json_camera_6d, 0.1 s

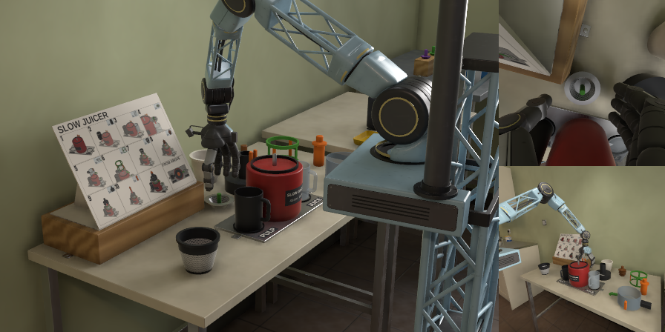R -98 33 2368, 0 94 33, 36 -31 88, 108, tips 0 -67 176, 30 64 178, 0 65 179, -30 64 178. Base. Camera 957, 0 -94 -35
{"arm": {"position": [-0.098, 0.033, 2.368], "rotation": [-0.932, -0.117, 0.343, 0.362, -0.314, 0.878], "gripper": 0.108, "thumb": [0.000, -0.067, 0.176], "index": [0.030, 0.064, 0.178], "middle": [0.000, 0.065, 0.179], "ring": [-0.030, 0.064, 0.178]}, "base": [0.000, 0.000, 0.000]}

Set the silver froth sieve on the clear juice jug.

{"arm": {"position": [-0.098, 0.043, 2.372], "rotation": [-0.930, -0.130, 0.343, 0.367, -0.319, 0.874], "gripper": 0.108, "thumb": [0.000, -0.066, 0.176], "index": [0.030, 0.065, 0.178], "middle": [0.000, 0.065, 0.179], "ring": [-0.030, 0.065, 0.178]}, "base": [0.000, 0.000, 0.000]}
